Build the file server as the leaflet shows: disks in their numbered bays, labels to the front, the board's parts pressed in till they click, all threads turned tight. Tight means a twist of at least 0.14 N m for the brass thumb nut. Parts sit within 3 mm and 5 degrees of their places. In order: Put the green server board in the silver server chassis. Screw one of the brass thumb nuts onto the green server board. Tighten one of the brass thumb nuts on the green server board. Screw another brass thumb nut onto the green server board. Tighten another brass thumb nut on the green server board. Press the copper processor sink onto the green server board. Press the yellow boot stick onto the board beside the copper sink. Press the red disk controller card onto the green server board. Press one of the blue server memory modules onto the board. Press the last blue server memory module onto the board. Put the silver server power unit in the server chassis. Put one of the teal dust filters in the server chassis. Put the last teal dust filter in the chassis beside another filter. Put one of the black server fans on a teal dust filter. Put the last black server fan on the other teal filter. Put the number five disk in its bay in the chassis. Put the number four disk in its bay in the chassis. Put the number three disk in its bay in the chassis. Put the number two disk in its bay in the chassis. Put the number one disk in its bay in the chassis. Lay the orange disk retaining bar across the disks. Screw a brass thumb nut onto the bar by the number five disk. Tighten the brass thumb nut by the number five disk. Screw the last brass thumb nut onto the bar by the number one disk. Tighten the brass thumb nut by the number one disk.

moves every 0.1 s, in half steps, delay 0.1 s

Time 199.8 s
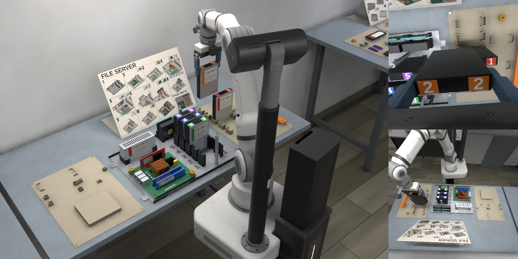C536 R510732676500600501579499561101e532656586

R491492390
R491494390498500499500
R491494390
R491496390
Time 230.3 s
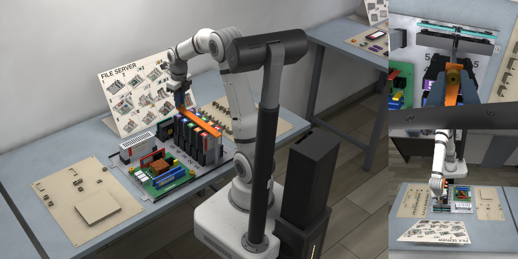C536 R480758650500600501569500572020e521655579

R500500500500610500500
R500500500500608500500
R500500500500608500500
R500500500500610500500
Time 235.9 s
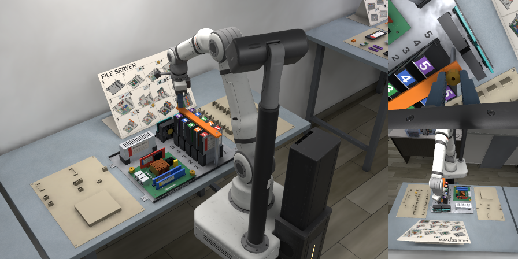C536 R480758650500600501493499600020e521655579

R500500500500610500500
R500500500500610500500
R500500500500610500500
R500500500500610500500
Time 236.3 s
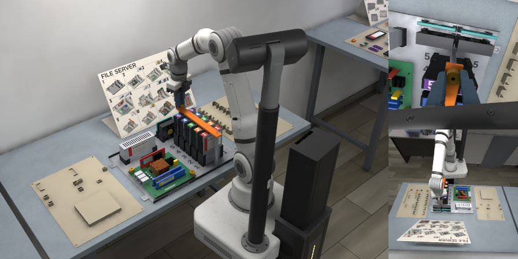C536 R480758650500600501568500574020e521655579

R499500502500610500500
R499500502500610500500
R499500502500612500500
R499500502500612500500
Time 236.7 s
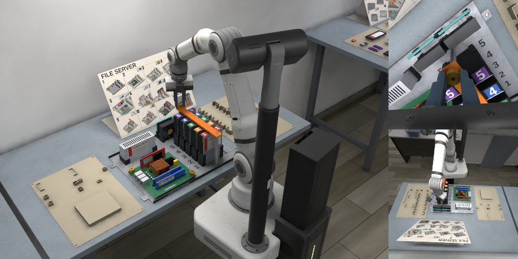C536 R480758650500600500600500501020e521655579

R500500500500610500500
R500500500501610498500
R500500500501610498500
R502500501500610500500
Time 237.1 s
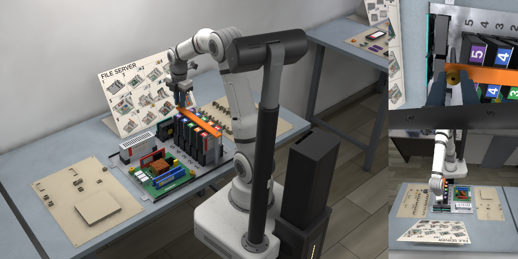C536 R479758650500600500569500427020e521655579

R502500501502610501500
R502500501500610500500
R502500501500610500500
R500498500500610500500
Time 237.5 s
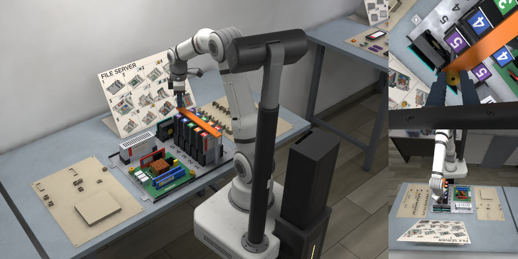C536 R479758650500600501494501400020e521655579

R500498500500604500500
R500498500501566498500
hold
R500498500500504500500
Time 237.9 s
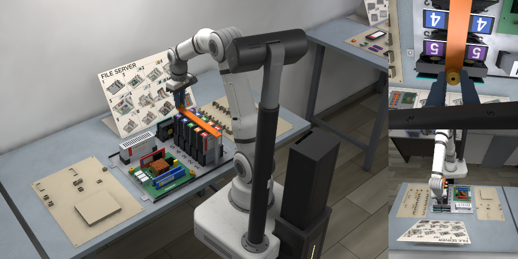C536 R479758650500600501432500426020e521655579

hold
R500498500500492500508
R500498500500454500500
R500498500500414500500
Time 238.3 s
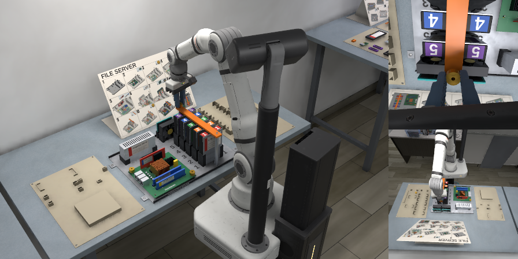C536 R479758650500600501433500426020e521655579

R501500498500394500500
R501500498500390500500
R500500500500388500500
R500500500500388500500
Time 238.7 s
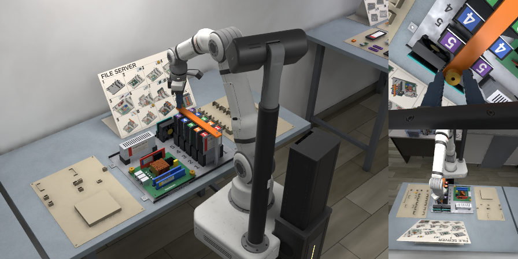C536 R479758650500600501497501400028e521655579

R502500501500390500500
R502500501500390500500
R500500500500390500500
R500500500498390499500
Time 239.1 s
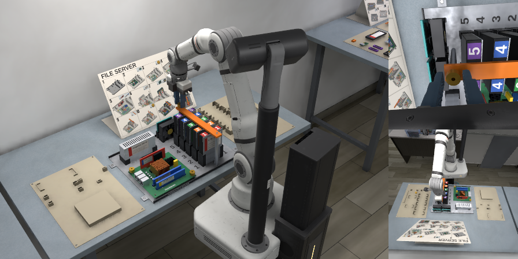C536 R480758650500600501571501430028e521655578

R500500500498390499500
R500500500500390500500
R500500500500390500500
R501498498500390500500
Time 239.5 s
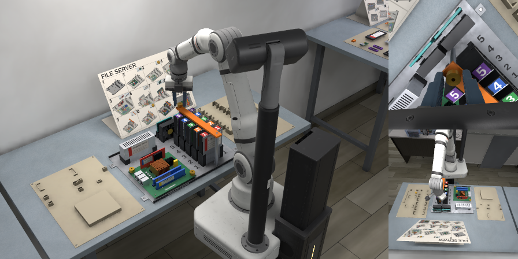C536 R480758650500600501600500504028e521655579

R500498500500390500500
R500500500500390500500
R500500500500390500500
R500500500500390500500
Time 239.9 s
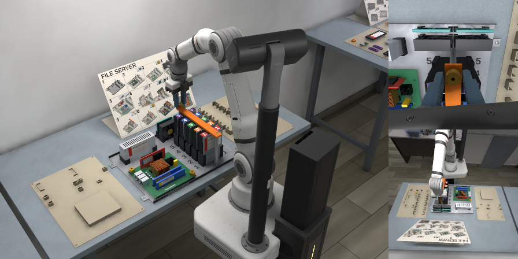C536 R480758650500600501565499576028e521655579

R500500500500390500500
R500500500500390500500
R500500500500390500500
R501498498500390500500
